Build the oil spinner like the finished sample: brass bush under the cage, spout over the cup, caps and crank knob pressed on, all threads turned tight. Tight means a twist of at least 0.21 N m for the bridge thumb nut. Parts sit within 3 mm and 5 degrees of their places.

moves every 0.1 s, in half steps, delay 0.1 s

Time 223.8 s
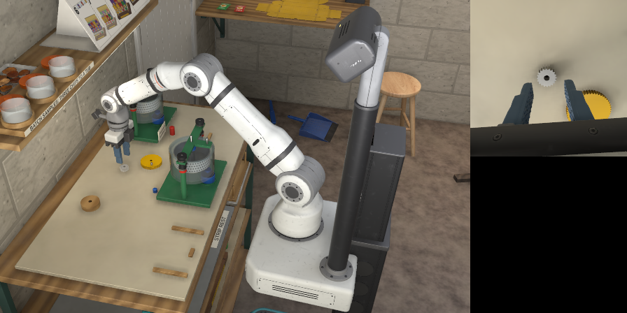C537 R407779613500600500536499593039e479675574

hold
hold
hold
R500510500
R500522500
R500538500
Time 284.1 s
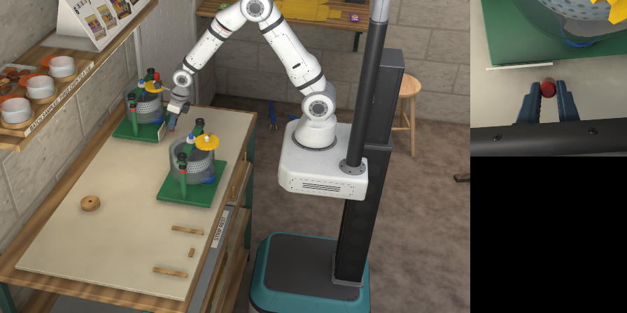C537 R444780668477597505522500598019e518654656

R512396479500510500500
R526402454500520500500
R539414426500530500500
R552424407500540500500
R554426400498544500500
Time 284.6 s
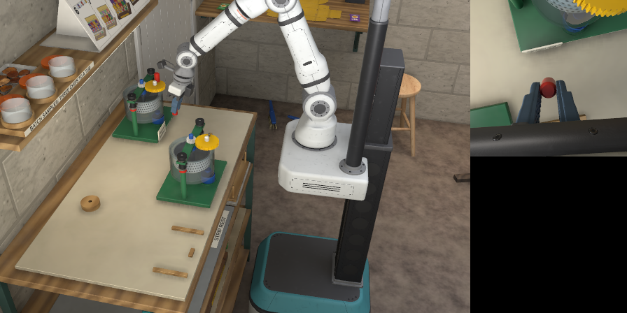C537 R450756657478597509538500593019e536644650

R555428400498544498500
R555428400498544498500
R558434398498546498500
R559440393498546498500
R562454389498548498500
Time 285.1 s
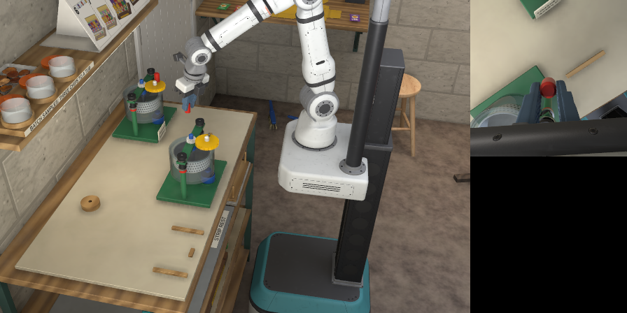C537 R464738632483597517570500571019e554639643

R564468384498550498500
R560480387498550498500
R556488396498544498500
R544494419500534498500
R530496443500524498500
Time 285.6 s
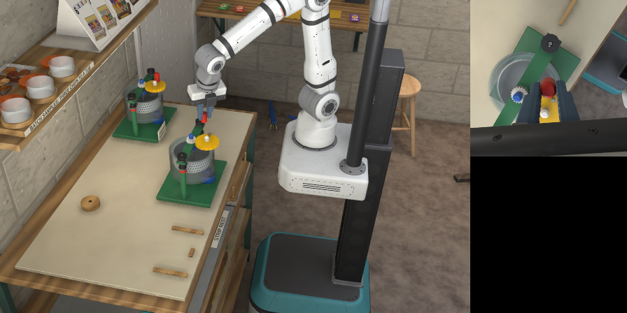C537 R479731605491597522593500538019e558638638

R516498468498514498500
R506500487498506500500
hold
hold
R500510500
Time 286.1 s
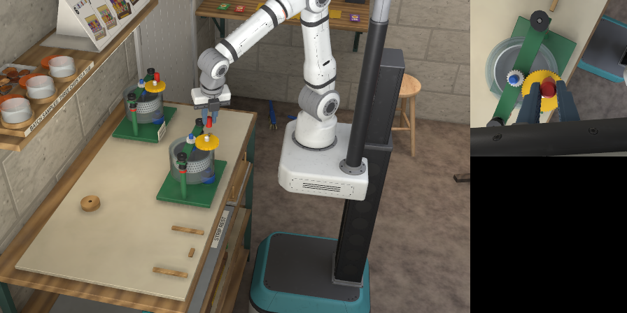C537 R482731599493597522596500529019e558639635

R500520502
R500530502
R500532500
R500528500
R500520500
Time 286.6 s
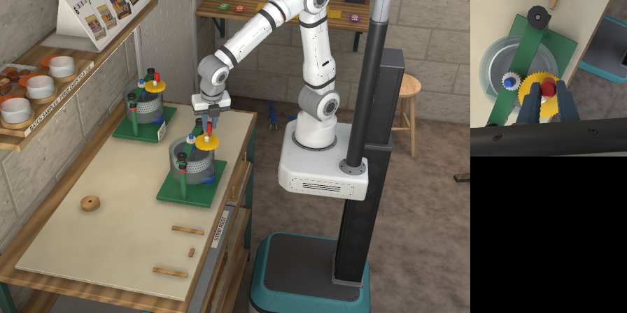C537 R482737600493597522596500530019e556639634

R500520502
R500524502
R498524500
R498524498
hold
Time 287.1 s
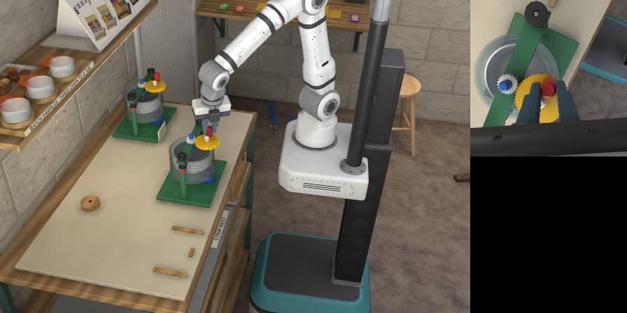C537 R482740600492597522596501530019e554640633

hold
hold
R500514498
R500506498
R500500498
R500496498
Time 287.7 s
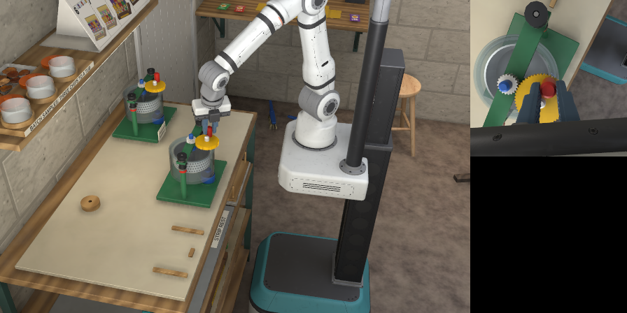C537 R482740600493597523596500530019e554640633

hold
hold
hold
R500498498500500500527
hold
hold
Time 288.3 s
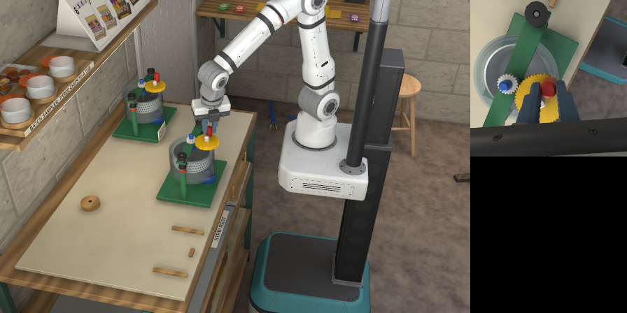C537 R482740600493597523596500529019e554640633

R500498500498500500500
hold
hold
hold
hold
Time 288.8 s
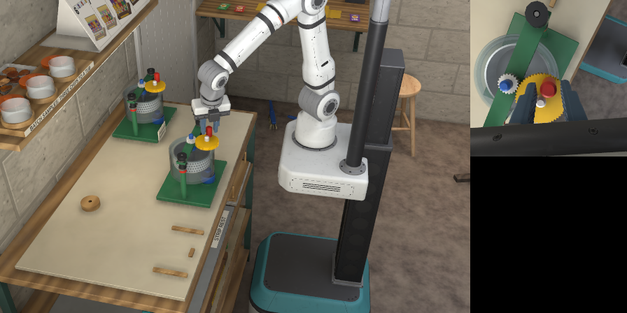C537 R482740600493597522596500530034e554640633

R500500500
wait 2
R500498500
R500492500
R500480500
R504458499498500498500
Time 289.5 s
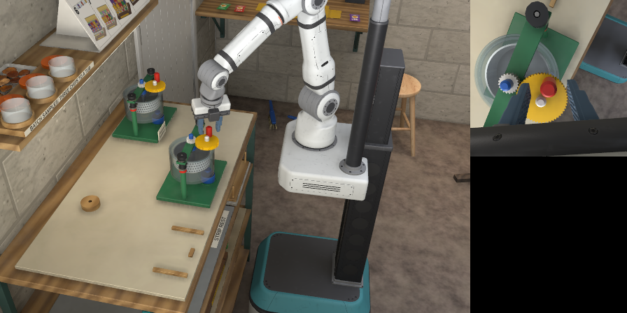C537 R482739600493597522596500529046e555640634

R511430496491500498500
R521412492483500495500
R534410487472500491500
R536424485470500489500
R528448489476500492500
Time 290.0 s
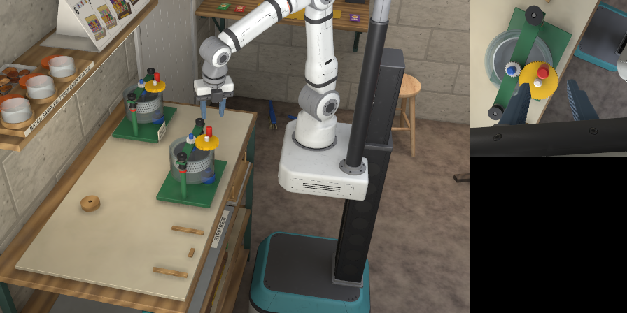C537 R486722598497599511596500529046e563638640

R515472493487500496500
R506490497
hold
R500500500
hold
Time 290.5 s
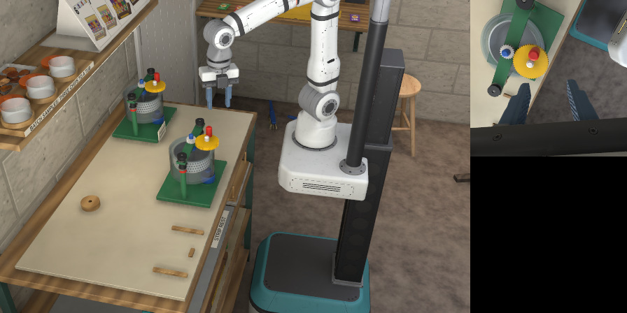C537 R490715596500600500596500529046e568637643

hold
hold
hold
hold
hold
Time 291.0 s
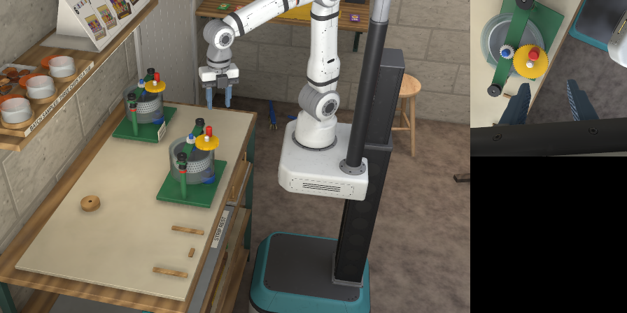C537 R490715596500600500596500529046e568637643

hold
hold
hold
hold
hold
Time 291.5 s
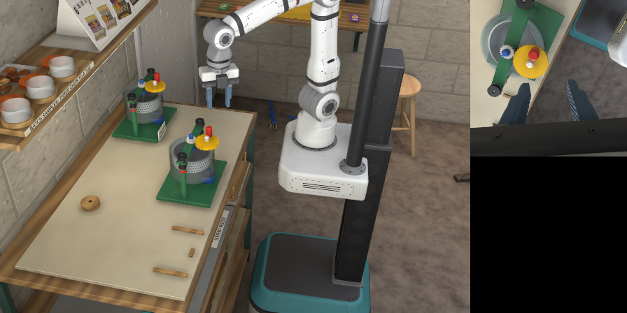C537 R490715596500600500596500529046e568637643

done
